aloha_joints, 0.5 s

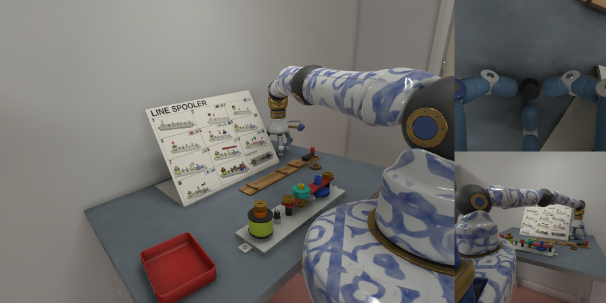R joints 47 82 -41 27 41 77 -119, 431 -544 810, 0 0 -100, 59 81 0, 30, tips 0 -23 132, 20 11 132, -20 11 132. Torso joints 531. Base. Camera 178 395 1185, 43 -83 -35, -90 -43 -8
[0.820, 1.436, -0.708, 0.478, 0.722, 1.341, -2.076, 0.21, 0.000, -0.023, 0.132, 0.020, 0.011, 0.132, -0.020, 0.011, 0.132, 0.531, 0.000, 0.000, 0.000]

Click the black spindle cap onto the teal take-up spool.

[0.819, 1.447, -0.703, 0.484, 0.723, 1.323, -2.079, 0.18, 0.000, -0.023, 0.132, 0.018, 0.010, 0.131, -0.018, 0.010, 0.132, 0.531, 0.000, 0.000, 0.000]
